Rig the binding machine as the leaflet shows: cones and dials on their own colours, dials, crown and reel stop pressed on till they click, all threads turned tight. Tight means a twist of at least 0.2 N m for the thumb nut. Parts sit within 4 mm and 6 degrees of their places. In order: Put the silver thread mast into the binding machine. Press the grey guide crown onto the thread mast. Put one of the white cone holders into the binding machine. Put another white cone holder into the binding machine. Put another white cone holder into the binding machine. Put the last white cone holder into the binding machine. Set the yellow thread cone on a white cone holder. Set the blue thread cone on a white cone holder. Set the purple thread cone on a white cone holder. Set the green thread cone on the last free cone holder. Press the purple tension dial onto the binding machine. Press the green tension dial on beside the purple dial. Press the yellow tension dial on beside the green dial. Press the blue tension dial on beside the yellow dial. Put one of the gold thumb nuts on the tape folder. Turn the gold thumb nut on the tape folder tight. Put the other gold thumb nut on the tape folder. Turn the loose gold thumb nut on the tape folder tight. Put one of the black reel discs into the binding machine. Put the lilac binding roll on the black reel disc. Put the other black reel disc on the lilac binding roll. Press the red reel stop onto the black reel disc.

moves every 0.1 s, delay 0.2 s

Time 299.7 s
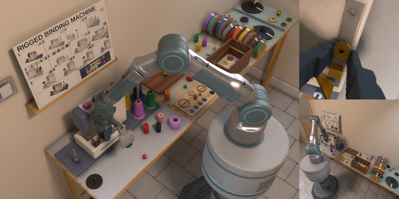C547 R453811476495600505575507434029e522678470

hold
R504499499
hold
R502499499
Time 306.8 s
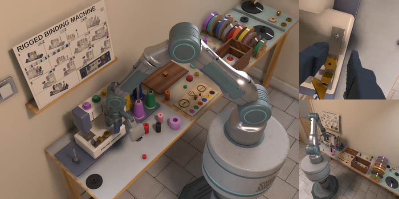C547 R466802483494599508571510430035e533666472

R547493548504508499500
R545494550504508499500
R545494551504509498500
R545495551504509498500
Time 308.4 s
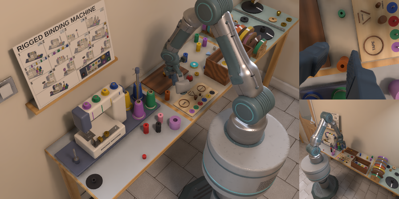C547 R537805563517597516535509407035e559661515

R540513552499508493500
R540513550499507493500
R537512546499507493500
R532511541499506494500
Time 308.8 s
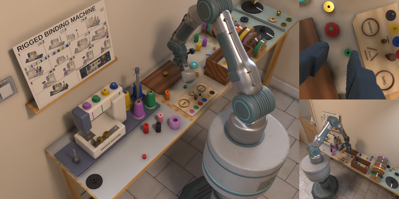C547 R556812587530595509524502403035e565674534

R522508530500504495500
R514504518500502497500
R506501508
hold
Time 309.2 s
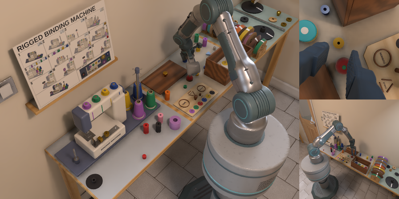C547 R567816601537593504516498401035e569682543

hold
hold
hold
hold
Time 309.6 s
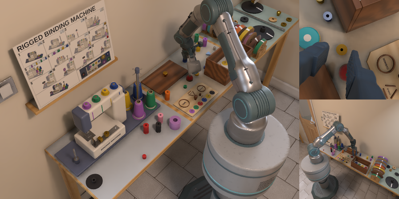C547 R568816603537593504516498401035e569683544

R498499498
hold
hold
hold
R502503499
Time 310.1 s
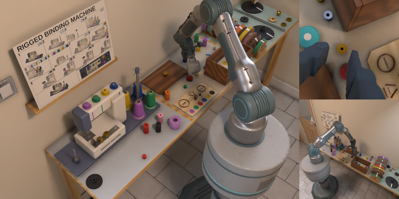C547 R568816603537593504516498401035e568683544

R504509500
R508516500
R510521500
R511523500
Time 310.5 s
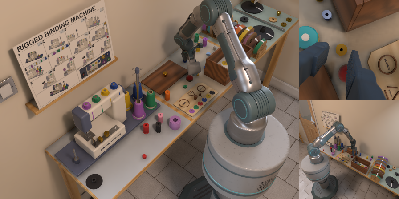C547 R569819603537593504516498401035e569684545

R510523500
R507517500
R505512499
R502505500
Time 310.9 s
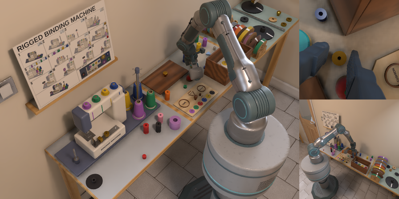C547 R573830603537593504516498401035e569691549

R501501501
hold
R500499500
R500499499
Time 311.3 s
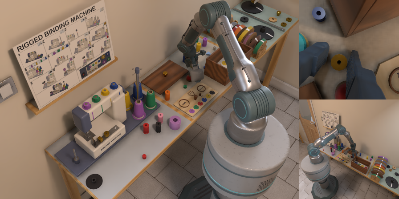C547 R574831604537593504516498401035e570693550

R500499499500501500481
hold
hold
hold
hold
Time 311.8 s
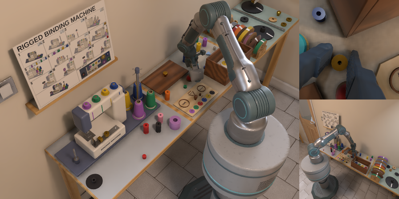C547 R574831604537593504515498401025e570693550

hold
R500498499
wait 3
R500491499
R499482497500499500500
R494471489501496500500
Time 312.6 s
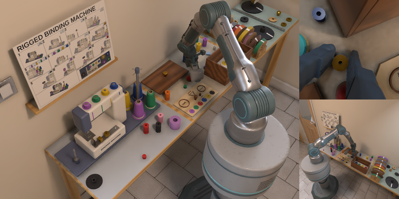C547 R574831604537593504515498401025e570693550

R488466478501493500500
R478467464500489500500
R471473453499487500500
R465480447500485500500
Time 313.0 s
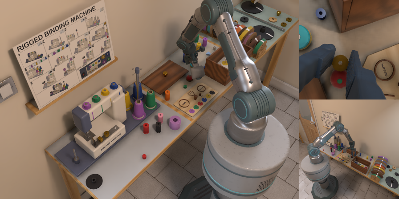C547 R570820598537593508523499403025e569683544

R463484445500484500500
R461487444499484500500
R461488444499484500500
R462489443499484500500
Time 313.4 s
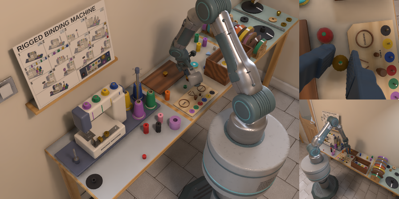C547 R556812577534593516543500410025e562671529

R462490443499484500500
R461490444499484500500
R461490445499484500500
R460489445499484500500
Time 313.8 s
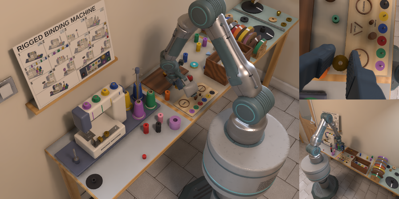C547 R538807551530592524565499424025e552662508

R459490445499485501500
R456491447499485501500
R454492450499485501500
R451493452499485500500
